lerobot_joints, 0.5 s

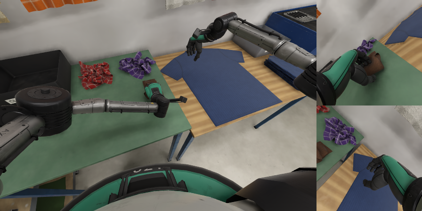R joints 71 47 -72 71 73 -51 6, 636 -279 1024, 0 0 -100, 96 28 0, 34, tips 15 22 124, 21 72 125, 4 71 125, -12 72 121, -27 74 109. L joints 66 6 -110 80 3 -77 111, 517 -64 888, 41 4 -91, -91 -8 -41, 42, tips 15 -19 124, 21 -75 125, 4 -76 125, -12 -76 121, -28 -78 109. Torso joints 377. Base. Head -9 54. Camera 81 -11 1423, 56 -9 -83, -15 -99 0
{"right_j1.pos": 71.3, "right_j2.pos": 47.4, "right_j3.pos": -72.2, "right_j4.pos": 70.9, "right_j5.pos": 72.5, "right_j6.pos": -51.4, "right_j7.pos": 6.5, "right_grip.pos": 36, "right_thumb_x.pos": 15.0, "right_thumb_y.pos": 21.9, "right_thumb_z.pos": 124.3, "right_index_x.pos": 21.2, "right_index_y.pos": 71.8, "right_index_z.pos": 125.0, "right_middle_x.pos": 4.1, "right_middle_y.pos": 71.0, "right_middle_z.pos": 124.9, "right_ring_x.pos": -12.5, "right_ring_y.pos": 71.9, "right_ring_z.pos": 121.4, "right_little_x.pos": -27.2, "right_little_y.pos": 73.7, "right_little_z.pos": 109.1, "left_j1.pos": 66.4, "left_j2.pos": 6.0, "left_j3.pos": -109.6, "left_j4.pos": 79.7, "left_j5.pos": 3.3, "left_j6.pos": -76.8, "left_j7.pos": 110.8, "left_grip.pos": 44, "left_thumb_x.pos": 15.0, "left_thumb_y.pos": -18.5, "left_thumb_z.pos": 124.2, "left_index_x.pos": 21.1, "left_index_y.pos": -75.3, "left_index_z.pos": 125.2, "left_middle_x.pos": 3.6, "left_middle_y.pos": -75.6, "left_middle_z.pos": 125.4, "left_ring_x.pos": -12.2, "left_ring_y.pos": -75.7, "left_ring_z.pos": 121.3, "left_little_x.pos": -27.6, "left_little_y.pos": -77.7, "left_little_z.pos": 109.4, "t1.pos": 376.5, "forward.pos": 0.0, "left.pos": 0.0, "turn_left.pos": 0.0, "pan.pos": -8.6, "tilt.pos": 54.4}

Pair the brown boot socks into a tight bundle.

{"right_j1.pos": 71.3, "right_j2.pos": 47.4, "right_j3.pos": -72.2, "right_j4.pos": 70.9, "right_j5.pos": 72.5, "right_j6.pos": -51.4, "right_j7.pos": 6.5, "right_grip.pos": 36, "right_thumb_x.pos": 15.1, "right_thumb_y.pos": 21.9, "right_thumb_z.pos": 124.2, "right_index_x.pos": 21.2, "right_index_y.pos": 72.4, "right_index_z.pos": 125.1, "right_middle_x.pos": 4.1, "right_middle_y.pos": 70.9, "right_middle_z.pos": 125.0, "right_ring_x.pos": -12.3, "right_ring_y.pos": 72.2, "right_ring_z.pos": 121.1, "right_little_x.pos": -27.1, "right_little_y.pos": 73.5, "right_little_z.pos": 109.4, "left_j1.pos": 65.9, "left_j2.pos": 5.2, "left_j3.pos": -110.5, "left_j4.pos": 78.4, "left_j5.pos": 0.8, "left_j6.pos": -77.4, "left_j7.pos": 112.2, "left_grip.pos": 33, "left_thumb_x.pos": 15.0, "left_thumb_y.pos": -24.6, "left_thumb_z.pos": 124.2, "left_index_x.pos": 21.1, "left_index_y.pos": -71.4, "left_index_z.pos": 125.2, "left_middle_x.pos": 3.6, "left_middle_y.pos": -70.6, "left_middle_z.pos": 125.4, "left_ring_x.pos": -12.2, "left_ring_y.pos": -71.7, "left_ring_z.pos": 121.3, "left_little_x.pos": -27.6, "left_little_y.pos": -73.7, "left_little_z.pos": 109.4, "t1.pos": 376.5, "forward.pos": 0.0, "left.pos": -0.1, "turn_left.pos": 0.0, "pan.pos": -8.6, "tilt.pos": 54.4}
